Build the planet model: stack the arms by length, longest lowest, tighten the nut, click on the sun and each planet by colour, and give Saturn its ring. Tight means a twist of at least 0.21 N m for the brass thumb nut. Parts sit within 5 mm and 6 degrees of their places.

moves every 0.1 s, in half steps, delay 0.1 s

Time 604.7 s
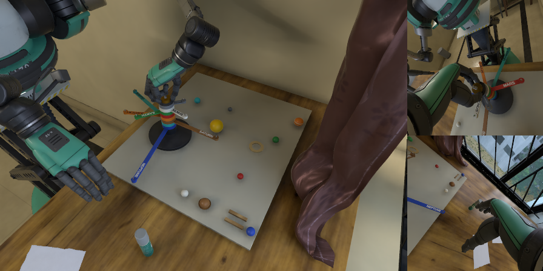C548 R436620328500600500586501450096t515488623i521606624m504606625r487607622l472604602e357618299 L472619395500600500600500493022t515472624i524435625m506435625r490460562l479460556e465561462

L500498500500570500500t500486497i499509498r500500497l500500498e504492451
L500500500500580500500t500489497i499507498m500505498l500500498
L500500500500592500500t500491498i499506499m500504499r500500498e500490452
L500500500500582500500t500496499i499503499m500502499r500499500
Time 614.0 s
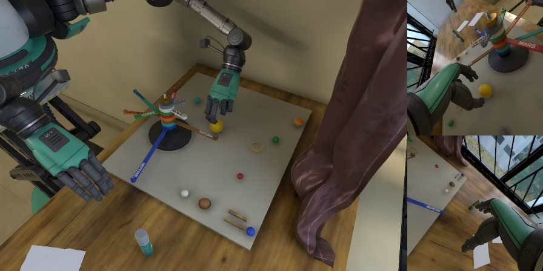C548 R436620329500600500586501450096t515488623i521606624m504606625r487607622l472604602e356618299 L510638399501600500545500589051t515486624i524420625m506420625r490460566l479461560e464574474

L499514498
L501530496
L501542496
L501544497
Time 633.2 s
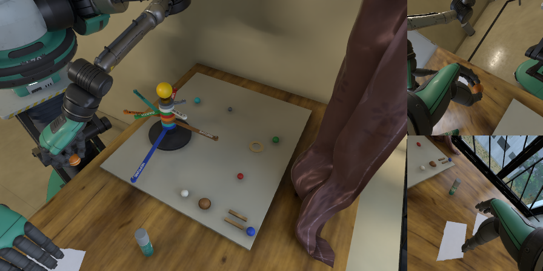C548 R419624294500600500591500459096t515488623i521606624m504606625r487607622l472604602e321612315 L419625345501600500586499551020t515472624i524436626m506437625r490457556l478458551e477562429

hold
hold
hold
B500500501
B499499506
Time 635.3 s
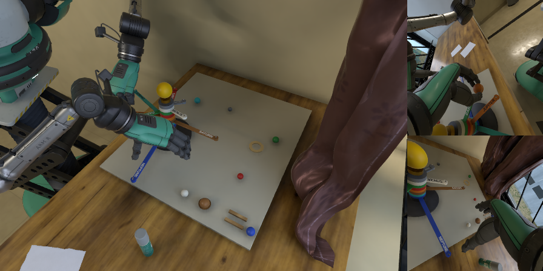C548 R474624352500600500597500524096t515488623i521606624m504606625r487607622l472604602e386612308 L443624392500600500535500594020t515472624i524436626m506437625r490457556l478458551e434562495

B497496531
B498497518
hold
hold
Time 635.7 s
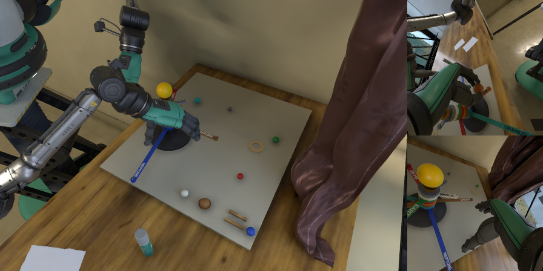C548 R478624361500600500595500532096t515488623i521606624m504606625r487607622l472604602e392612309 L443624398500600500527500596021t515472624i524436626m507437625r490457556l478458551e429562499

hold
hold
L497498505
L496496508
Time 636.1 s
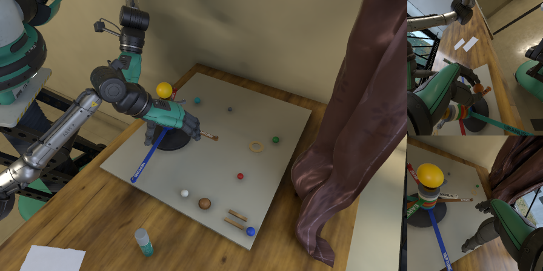C548 R478624360500600500595500532096t515488623i521606624m504606625r487607622l472604602e392612309 L443624398500600500527500596021t515472624i524436626m507437625r490457556l478458551e428562499

hold
hold
hold
hold
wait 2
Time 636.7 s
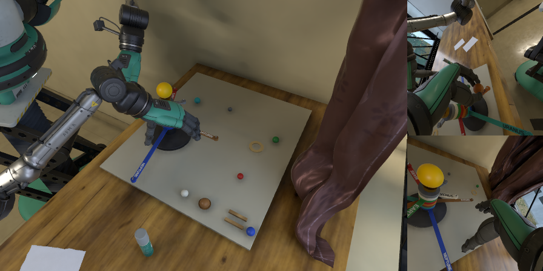C548 R478624360500600500595500532096t515488623i521606624m504606625r487607622l472604602e392612309 L443624399500600500527500596021t515472624i524436626m507437625r490457556l478458551e428562500

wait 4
Ri501500500r500492501l500499501
Ri502500500m501500500r500462496l502480507
Ri502500500m502500500r502438471l505448498
Rm502500500r502448450l507438471
Rr503476452l505461452
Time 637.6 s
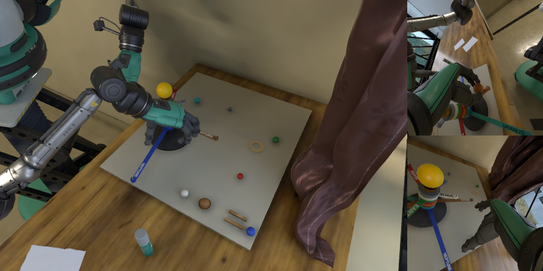C548 R478624360500600500595500532096t515488623i523606624m506606625r489544593l477550599e392612309 L443624399500600500527500596021t515472624i524436626m507437625r490457556l478458551e428562500

Rl502488463
Rl500501484
Rr500500498l501499497 Lt502489497m499503499
R498494507500496500500t500505501i500491501m500494500r500500499l500501498
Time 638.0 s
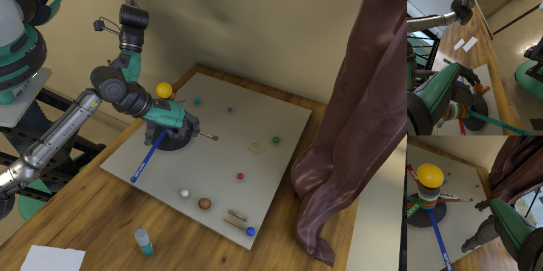C548 R478624360500600500595500532096t515488623i523606624m506606625r490540567l479539562e392612309 L443624399500600500527500596021t515472624i524436626m507437625r490457556l478458551e428562500

R497484518500490500500t500511501i500486501m500489500l500501498
R494470535500482500500t500511501i501487500m500488500
R489458554500472500500t500513500i501489500m500488500
R487448565500464500500t500512500i500495500m500488500
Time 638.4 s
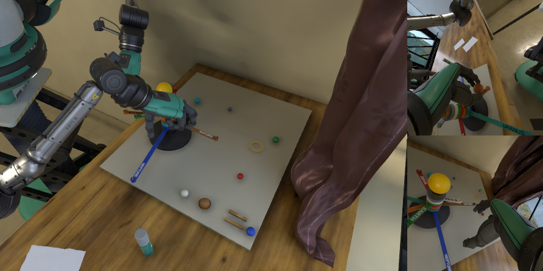C548 R476619367500600500590500543075t515501624i524589625m506593625r490540566l478539560e396611312 L443624399500600500527500596020t515472624i524436626m506437625r490457556l478458551e428562500

R486446569500462500500t500511500i500494500m500489500
R488446571500462500500t500505500i500495500m500495500
R488448571500462500500t500505500i500497500m500498500
R486452571500464500500t501519498i499491499m500492498r500500498l500500498
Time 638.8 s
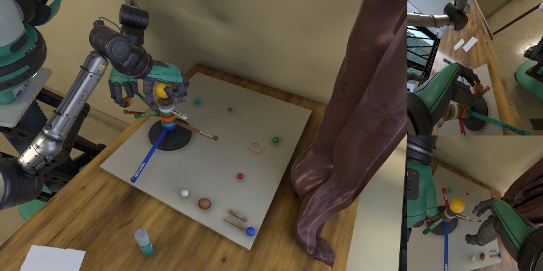C548 R474608382500600500575500567057t515511624i524583625m506583625r490540566l479539560e407608319 L443624399500600500527500596020t515472624i524436626m506437625r490457556l478458551e428562500

R486458571500464500500t500503500i500498500m500498500r499500500l501500500
R489474560500470500500t500496500i500501500m500501500r500500501
R493496538502480499500r500500501l500500501
R495506518502488499500
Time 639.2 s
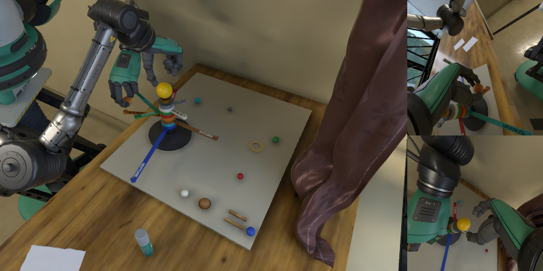C548 R472602394501600499559500581052t515514624i524581625m506581625r490540566l479539560e414605326 L443624399500600500527500596020t515472624i524436626m506437625r490457556l478458551e428562500

hold
Rt500499500
R500500500
hold
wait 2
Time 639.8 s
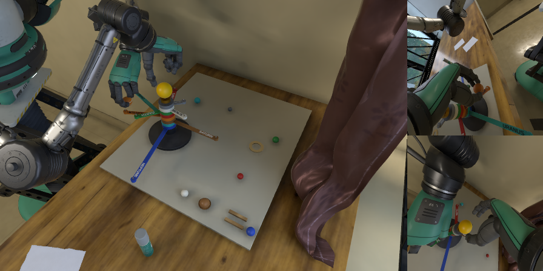C548 R472603395500600500557500582055t515512624i524581625m506582625r490540566l478539560e414606327 L443624399500600500527500596020t515472624i524436626m506437625r490457556l478458551e428562500

hold
R498522501
R496542501
R498544501
R500532500t500503500i500497500m500498500
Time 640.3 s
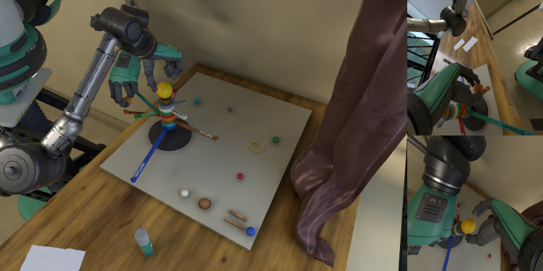C548 R471610395500600500557500582055t515512624i524581625m506582625r490540566l478539560e411609326 L443624399500600500527500596020t515472624i524436626m506437625r490457556l478458551e428562500

R500520500t500505500i500495500m500495500
Rt500505500i500495500
R498502501t500504500i500495500m500496500 Li498509497
Rt500504500i500496500m500496500
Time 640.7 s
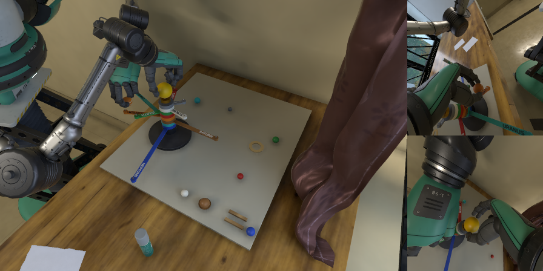C548 R471612395500600500557500582044t515517624i524576625m506577625r490540566l478539560e410610325 L443624399500600500527500596020t515472624i524436626m506437625r490457556l478458551e428562500

Rt500504500i500495500m500496500
R500498500t500504500i500496500m500496500
Rt499500500i500496500m500496500
R500500500t500499500i500496500m500496500
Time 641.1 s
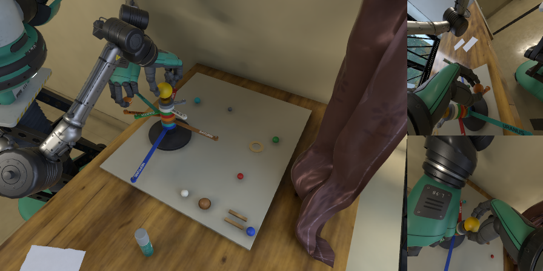C548 R471612395500600500557500582037t515519624i524571625m506572625r490540566l478539560e410610325 L443624399500600500527500596021t515472624i523437626m506437625r490457556l478458551e428562500

R500506500i500501500m500496500
R500512500t500504500i500499500m500499500
Rt500513498i499495499m500497499r500500498l501500498
R499506498t501521496i499490498m500493498r500500497
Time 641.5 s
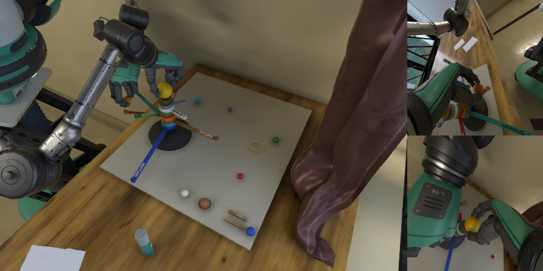C548 R471613395501600500557500582037t515518625i524571625m506571625r490540566l478539560e410611325 L443624399500600500527500596021t515472624i523437626m506437625r490457556l478458551e428562500

R500506500t501523494i499489497m500491497r500500497l501500497
R500506500i499488497m500490496r500500497
Rt501522495m500490497r500500497l501500498 L498500501
Rr500500497l500500498 L488506502
R500506500499500503500r500500497l500500498 L479512500
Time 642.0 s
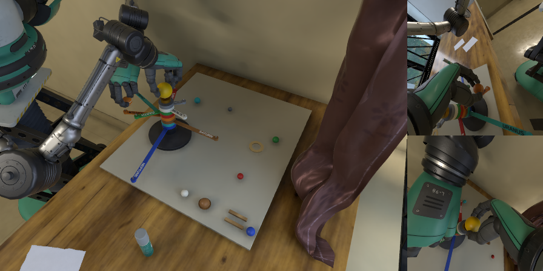C548 R471613395501600500557499582035t516520624i524570625m506570625r490540561l479539556e410611325 L442624399500600500527500596021t515472624i523437626m506437625r490457556l478458551e428562500

L481516500
Rr500501497l500501498 L492516500
L498514501
L502510499
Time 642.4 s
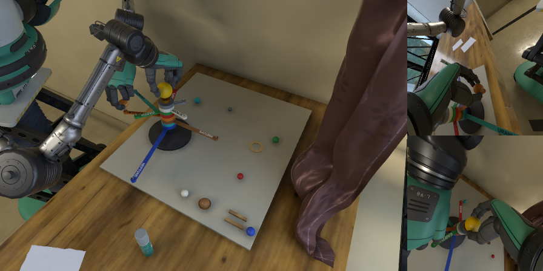C548 R471613395500600500557500582035t516520624i524570625m506570625r490540558l479540553e410611325 L439627399500600500527500596021t515472624i523437626m506437625r490457556l478458551e428563501

Rr499501499l500501498 L502506499t500489497
L500506500
hold
Rr500502499
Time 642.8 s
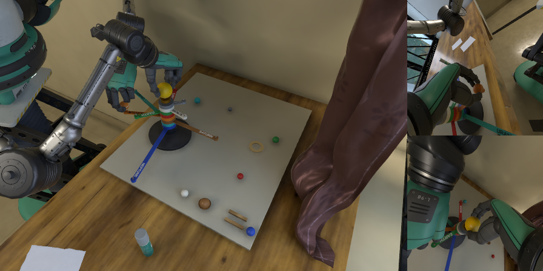C548 R471613395500600500557500582035t516520624i524570625m506570625r490541557l478541551e410611325 L439629399500600500527500596021t514472624i523437626m506437625r490457556l478458551e428563500

hold
hold
L500502500t503482495i499511497m500506498r500501501
L500506500t504475492i498514495m500509496
L500514500r499500500
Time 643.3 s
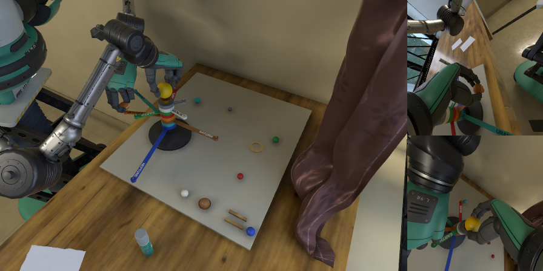C548 R471613395500600500557500582035t516520624i524570625m506570625r490543556l478541551e410611325 L439630399500600500527500596019t514472624i524437626m506437625r490457556l478458551e428563500

L498522501t504475492i498515495
L498528501i498515495m500509497e502506499
L499534503t503475491i498514495m499510496e504508492
L499536503
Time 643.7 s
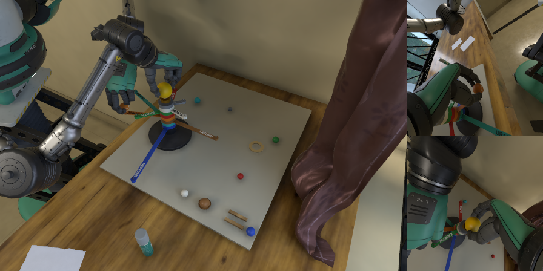C548 R471613395500600500557500582035t515520624i524570625m506570625r490543556l478541551e410611325 L439631399501600499527501596019t514472624i524438625m506438624r489457556l478459551e428564500

R502506499 L499536503
hold
hold
L501518504
L501504504
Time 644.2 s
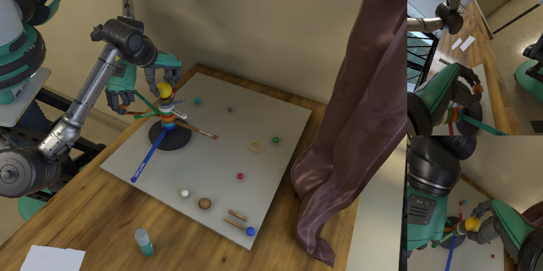C548 R471613395500600500557500582035t515520624i524570625m506570625r490543556l478541551e410611325 L439631399501600499527500596019t513472624i524438625m505438624r489457556l478459551e428564500

L501498502
L501494502
hold
hold
